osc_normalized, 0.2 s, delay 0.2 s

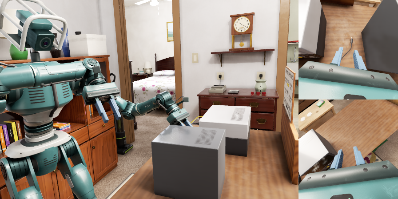R 527 -15 301, 67 -18 -72, -26 -97 0, 33. L 578 393 125, 69 2 -72, 3 -100 0, 33. Base. Camera 1081 -475 494, -64 75 -20, 77 64 -6

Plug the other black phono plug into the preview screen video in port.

[0.000, 0.000, 0.000, 0.000, 0.000, 0.000, 0.40, 0.122, -0.029, -0.092, 0.008, -0.004, -0.058, 0.40, 0.000, 0.000, 0.000]
